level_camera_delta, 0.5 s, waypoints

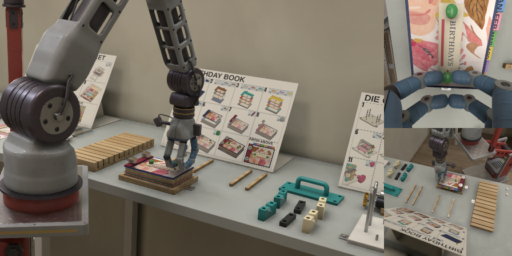R -1 503 1383, 0 100 0, 42 0 91, 9, tips 19 -13 130, 18 12 130, -18 7 128, -18 -8 128. Base. Camera 557, 2 27 96, 100 -6 0

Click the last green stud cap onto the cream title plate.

R498509501500501500491t500504498i500494497m500500499r500501500 B500500500
